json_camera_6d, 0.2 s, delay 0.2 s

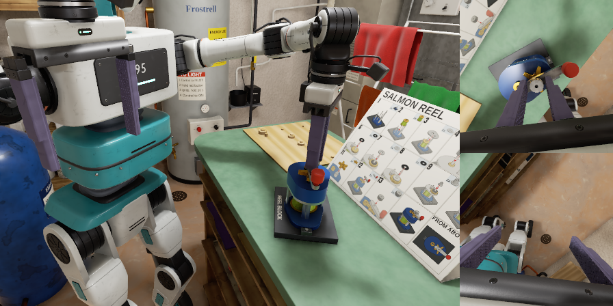R -197 -17 437, -1 89 45, -53 38 -76, 128. L 179 13 630, -1 89 45, -47 39 -79, 33. Base. Camera 476, 1 -89 -45
{"right": {"position": [-0.197, -0.017, 0.437], "rotation": [0.851, 0.248, -0.463, -0.525, 0.379, -0.762], "gripper": 0.128}, "left": {"position": [0.179, 0.013, 0.630], "rotation": [0.885, 0.221, -0.411, -0.466, 0.393, -0.793], "gripper": 0.033}, "base": [0.000, 0.000, 0.000]}

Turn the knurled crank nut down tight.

{"right": {"position": [-0.197, -0.017, 0.437], "rotation": [0.851, 0.248, -0.463, -0.525, 0.379, -0.762], "gripper": 0.128}, "left": {"position": [0.179, 0.013, 0.630], "rotation": [0.945, -0.137, 0.296, 0.326, 0.431, -0.841], "gripper": 0.033}, "base": [0.000, 0.000, 0.000]}
